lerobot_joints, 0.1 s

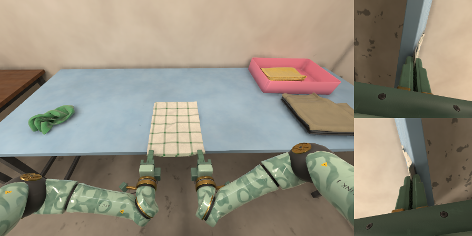R joints 70 18 -129 102 16 -122 79, 485 -95 11, 99 1 -17, -17 -1 -99, 3. L joints 54 27 -108 101 -5 -109 57, 487 107 5, 99 3 -17, 17 -2 99, 3. Torso joints 308. Base. Head 0 45. Camera 159 0 546, 71 0 -71, 0 -100 0
{"right_j1.pos": 69.7, "right_j2.pos": 18.3, "right_j3.pos": -129.0, "right_j4.pos": 101.7, "right_j5.pos": 15.5, "right_j6.pos": -122.4, "right_j7.pos": 78.8, "right_grip.pos": 2, "left_j1.pos": 53.8, "left_j2.pos": 26.5, "left_j3.pos": -108.4, "left_j4.pos": 100.5, "left_j5.pos": -5.4, "left_j6.pos": -109.3, "left_j7.pos": 57.4, "left_grip.pos": 3, "t1.pos": 307.6, "forward.pos": 0.0, "left.pos": 0.0, "turn_left.pos": 0.0, "pan.pos": -0.1, "tilt.pos": 45.0}

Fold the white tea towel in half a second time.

{"right_j1.pos": 71.3, "right_j2.pos": 19.0, "right_j3.pos": -128.5, "right_j4.pos": 103.8, "right_j5.pos": 17.0, "right_j6.pos": -121.3, "right_j7.pos": 77.3, "right_grip.pos": 0, "left_j1.pos": 54.9, "left_j2.pos": 27.3, "left_j3.pos": -107.7, "left_j4.pos": 102.7, "left_j5.pos": -3.3, "left_j6.pos": -108.8, "left_j7.pos": 55.5, "left_grip.pos": 0, "t1.pos": 307.6, "forward.pos": 0.1, "left.pos": 0.0, "turn_left.pos": 0.0, "pan.pos": -0.1, "tilt.pos": 44.9}
